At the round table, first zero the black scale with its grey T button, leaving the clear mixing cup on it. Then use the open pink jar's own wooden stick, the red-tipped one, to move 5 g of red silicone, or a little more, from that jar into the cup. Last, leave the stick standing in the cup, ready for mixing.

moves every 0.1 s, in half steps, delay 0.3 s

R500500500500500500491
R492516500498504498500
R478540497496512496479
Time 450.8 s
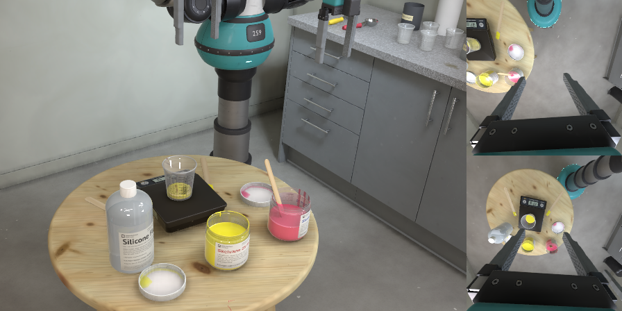C530 R486591532500600501579500561080e428547562 L563600544500600500580501560080e592552605

R468558496496516496500
R466562496496518496500e460574500
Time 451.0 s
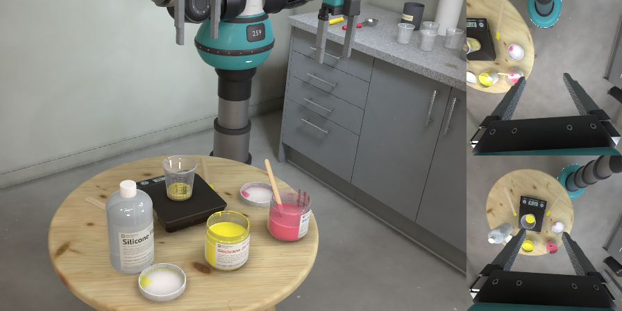C530 R486592532500600500579500561072e428547562 L563600544500600500580501560080e592552605

R470564494494518494486e463548524
R468568496494518494500e467508554
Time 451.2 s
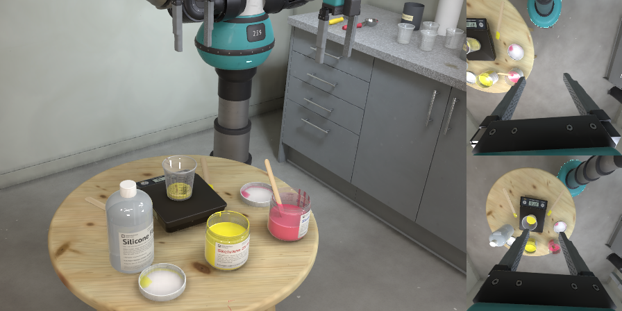C530 R483597531502600499583499556058e424552562 L563600545499600500580501560080e592552605

R462572498494520494500e470490569
R458578496494522494485e474490569
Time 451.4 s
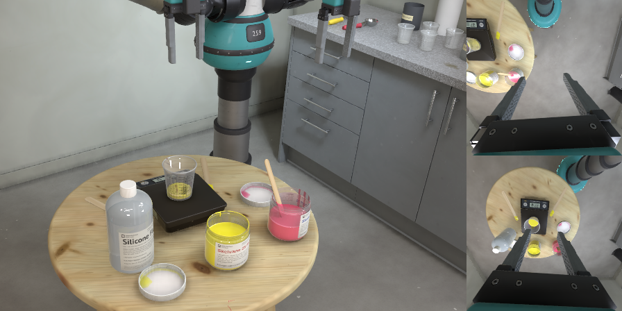C530 R479604531504600497586498551051e420560561 L563600544499600500580501560080e592552605

R456586494492524494500
R454592494492526492479
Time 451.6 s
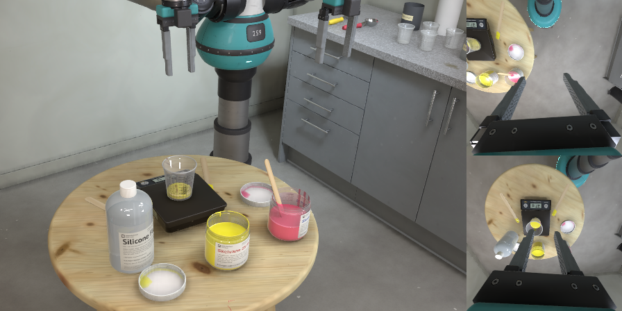C530 R476612530506600494589497545041e416562567 L563600544499600500580501560080e592552605

R454592496492528492500
R454592494492526492482
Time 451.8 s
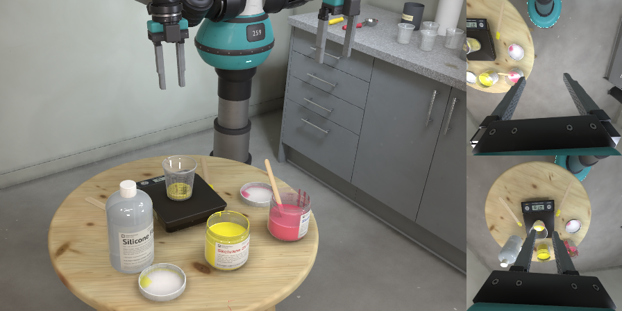C530 R471621530508599491593496537028e413561574 L563600545499600500580501560080e592552605

R458594490492524492500
R463596486494522494500
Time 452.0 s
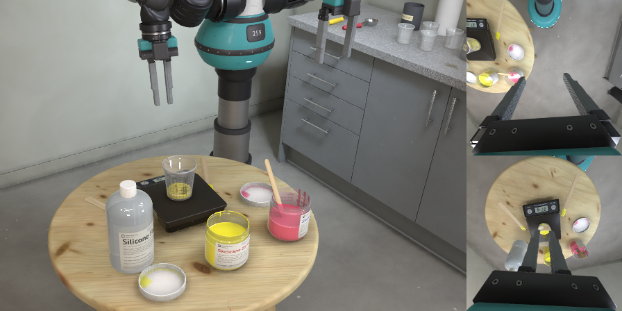C530 R466631529510599488596494528013e411560581 L563600544499600500580501560080e592552605

R469596480496518496500
R475592479496514496500
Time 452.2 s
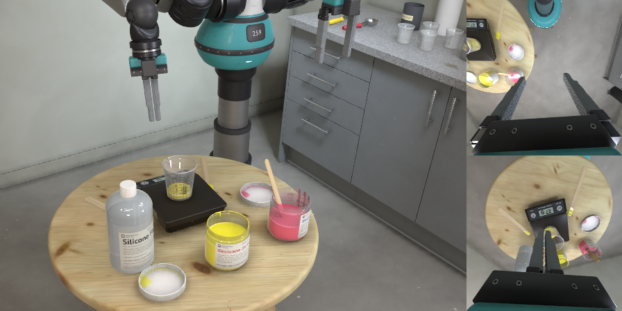C530 R461641529512598484598491519000e410560585 L563600545499600500580501560080e592552605

R481578479496512498500
R487556485496508498500
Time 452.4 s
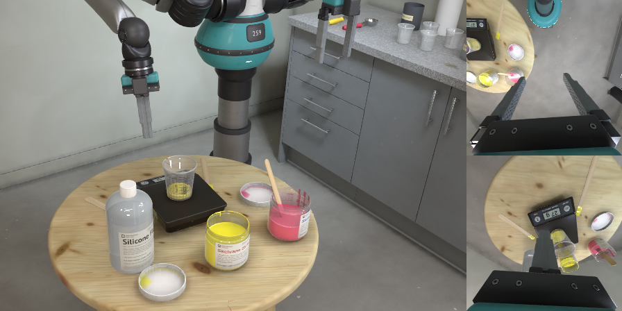C530 R458652527513597481599489511000e410561584 L563600545499600500580501560080e592552605

R494528492498504500500
hold
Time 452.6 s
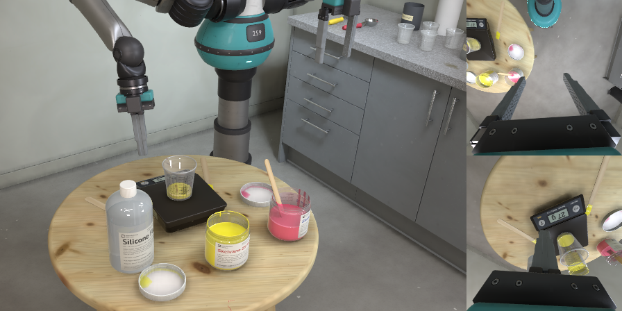C530 R455662525514597479599487507000e410564580 L563600544500600500580501560080e592552605

R500498500
hold
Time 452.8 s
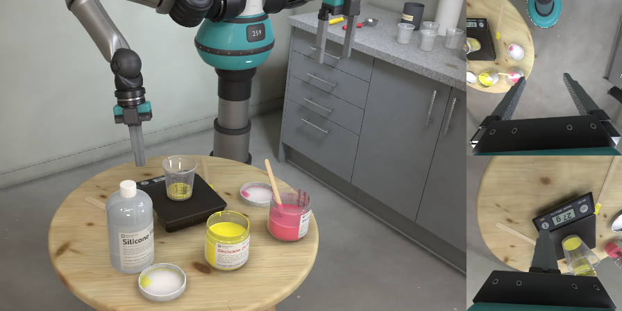C530 R454667523514597478599487504000e410566577 L563600544500600500580501560080e592552605

hold
R506520496
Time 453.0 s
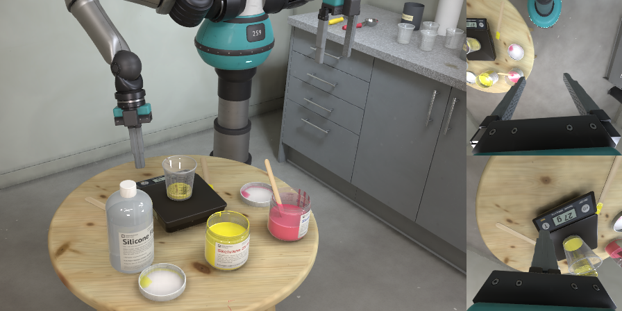C530 R454667523513597478599487504000e410567576 L563600544500600500580501560080e592552605

R510542493
R508544492
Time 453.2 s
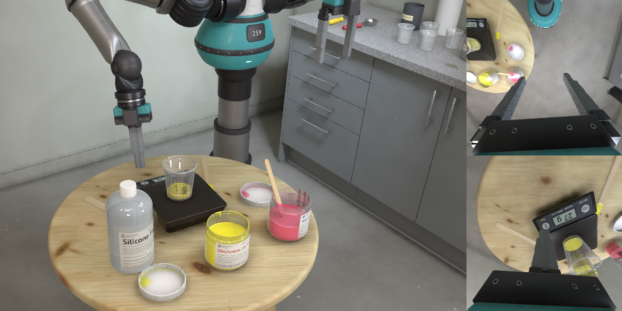C530 R454667523513597478599487504000e410567576 L563600544500600500580501560080e592552605

R506536494
R506526496
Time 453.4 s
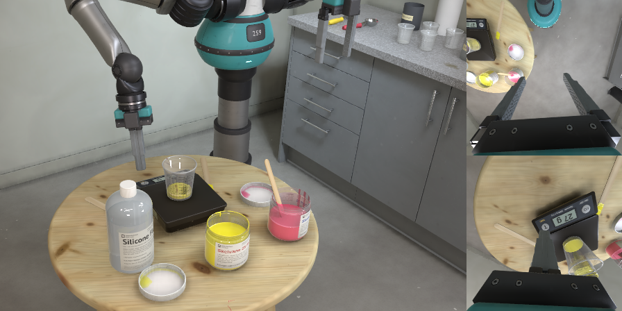C530 R455670523513597478599487504000e411568575 L563600545500600500580501560080e592552605

R504518496
R502510498
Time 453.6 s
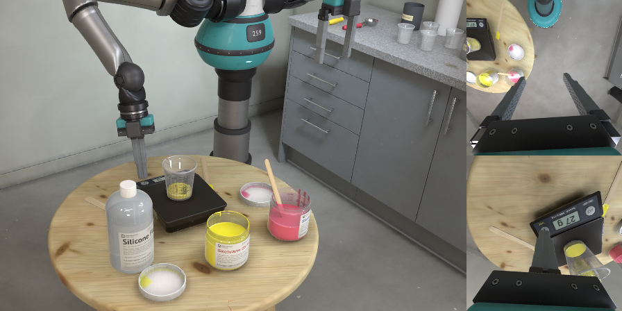C530 R456674522513597478599487504000e411571571 L563600544500600500580501560080e592552605

hold
hold
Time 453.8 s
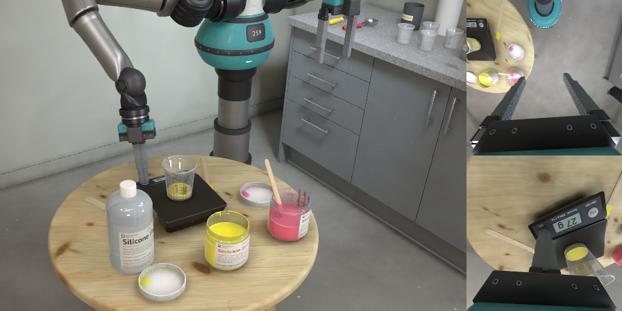C530 R456677522513597478599487504000e412573569 L563600545500600500580501560080e592552605

R496474506e493486522
R495440514500500498510e487468547
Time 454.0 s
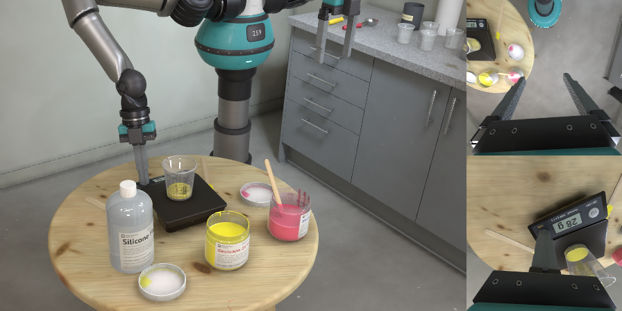C530 R457677522513597478599487504000e412573568 L563600545500600500580501560080e592552605

R507414514500506494508e489462556
R526404509500512492513
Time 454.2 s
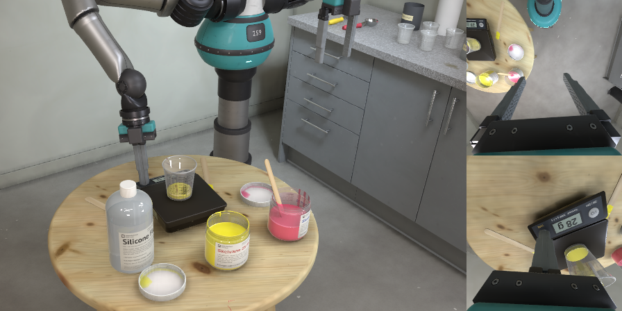C530 R456677522513597478599487504000e412573568 L563600544500600500580501560080e592552605

R544408500501516488500
R558418495501518486511
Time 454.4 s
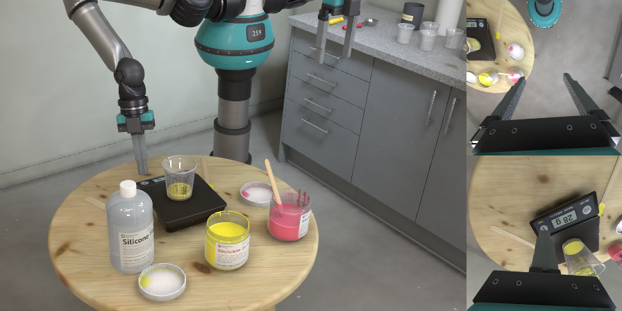C530 R456669523514596477599486503002e411570573 L563600544500600500580501560080e592552605

R577432490501520486500
R589446485503522486514
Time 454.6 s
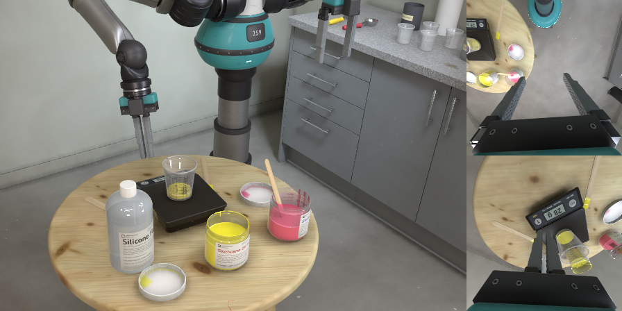C530 R460658524516596476599483498006e410566579 L563600545500600500580501560080e592552605

R597462479503520486500
R599470475501520486505
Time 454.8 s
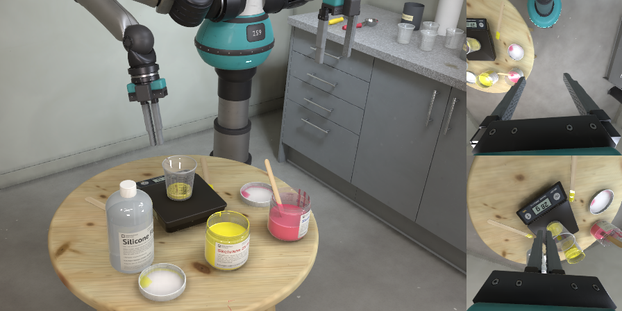C530 R466649523519595475597478491006e410565580 L563600545500600500580501560080e592552605

R599474475499518486500
R599474475499518486503
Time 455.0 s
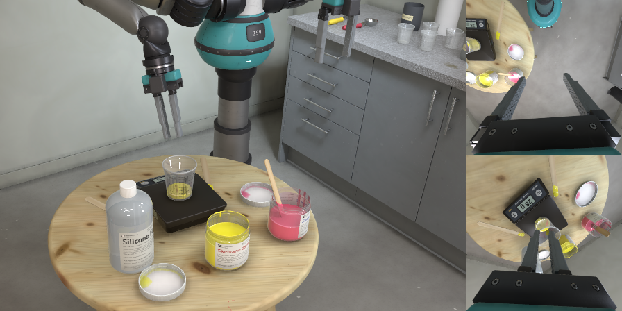C530 R477644521522594475595473482020e410567576 L563600545500600500580501560080e592552605

R599474477501518486500
R601476475501520486504
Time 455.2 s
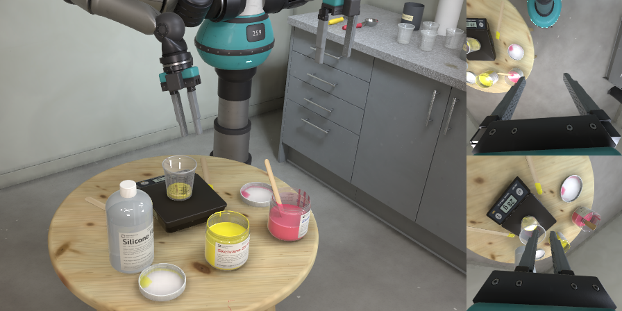C530 R488641518525593473592469476023e413572567 L563600544500600500580500560080e592552605

R602480473501520486500
R596490473499520486500
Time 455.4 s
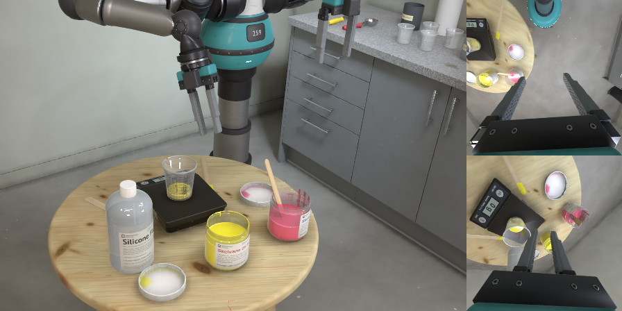C530 R499638516527592471588464470026e417578558 L563600545500600500580501560080e592552605

R571516474499516488500e556540459
R545538476501512490500e533524480
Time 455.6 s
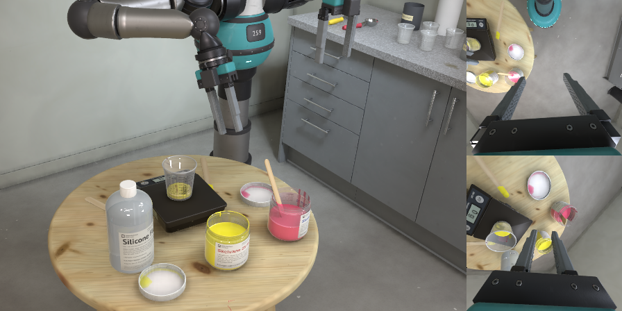C530 R510636513530590469584460463030e424586548 L563600544500600500580500560080e592552605

R521530485
hold
